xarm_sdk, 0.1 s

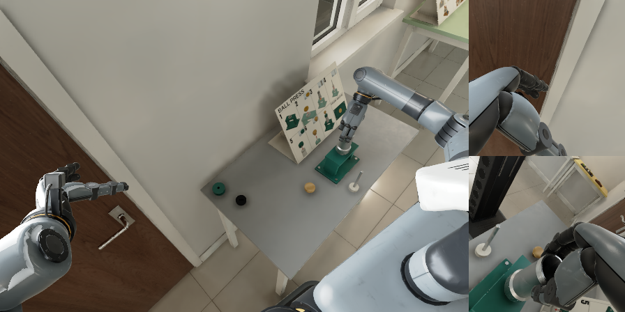R 483 -454 224, 4 3 -100, -34 94 1, 40, tips 17 20 124, 26 77 124, 6 78 125, -14 43 56. L 494 345 682, 41 -62 -66, -81 -59 5, 96, tips 17 13 122, 29 -106 123, 6 -107 125, -18 -107 121. Camera 109 230 1102, 52 -24 -82, -55 -83 -10
right.set_servo_cartesian([483.4, -454.2, 223.6, 179.3, 2.6, -160.0])
right.set_gripper_position(356)
right.move_thumb(17.0, 20.5, 123.6)
right.move_index(26.3, 76.6, 124.4)
right.move_middle(5.6, 77.7, 124.7)
right.move_ring(-13.6, 43.2, 56.4)
left.set_servo_cartesian([493.6, 345.5, 681.6, 175.6, -48.3, -50.5])
left.set_gripper_position(850)
left.move_thumb(16.9, 12.7, 121.9)
left.move_index(29.1, -106.0, 123.5)
left.move_middle(5.6, -107.0, 124.6)
left.move_ring(-18.0, -107.0, 121.0)

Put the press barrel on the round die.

right.set_servo_cartesian([482.6, -454.8, 221.5, 179.3, 2.6, -160.0])
right.set_gripper_position(225)
right.move_thumb(20.4, 48.3, 115.6)
right.move_index(25.3, 62.5, 121.5)
right.move_middle(5.6, 64.1, 120.2)
right.move_ring(-13.5, 43.3, 56.4)
left.set_servo_cartesian([494.0, 344.6, 681.6, 175.6, -48.2, -50.5])
left.move_thumb(16.8, 12.6, 122.0)
left.move_index(29.1, -105.9, 123.5)
left.move_middle(5.6, -106.9, 124.6)
